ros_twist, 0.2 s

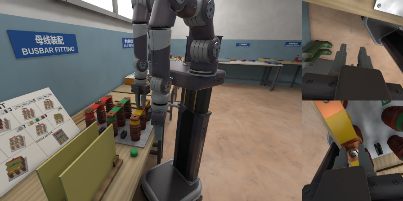R 282 -14 1019, 1 1 -100, 50 -87 0, 25. L 324 228 983, 0 0 -100, -70 -72 0, 27. Base. Camera 618 631 1351, -49 -78 -39, -85 53 1

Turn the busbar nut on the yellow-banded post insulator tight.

right_twist: {linear: {x: 0.002, y: 0.004, z: 0.000}, angular: {x: -0.02, y: -0.03, z: 2.19}}
right_gripper: {position: 0.025}
left_twist: {linear: {x: 0.000, y: 0.000, z: 0.000}, angular: {x: 0.00, y: 0.00, z: 0.00}}
left_gripper: {position: 0.027}
cmd_vel: {linear: {x: 0.000, y: 0.000}, angular: {z: 0.00}}
